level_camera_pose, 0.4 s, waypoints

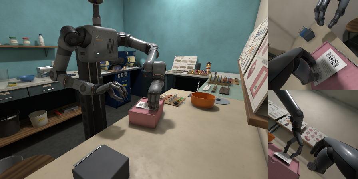R -62 233 632, 77 56 -31, 52 -83 -22, 26, tips 16 25 123, 25 68 124, 6 68 124, -14 68 121. L 104 292 653, 5 100 -3, 36 1 93, 29, tips 17 -25 123, 26 -70 125, 6 -70 124, -15 -71 121. Base. Camera 1204, 0 30 96, 100 1 0
R484558408577556469552417478026t500500500i500500500m500500500r500500500 L526573413505600497536501593029t500500500i500500500m500500500r500500500 B500500500

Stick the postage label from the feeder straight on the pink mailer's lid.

R479554400576556469552417478026i500499500m500500499 L525570414505600498536500593031i500498500
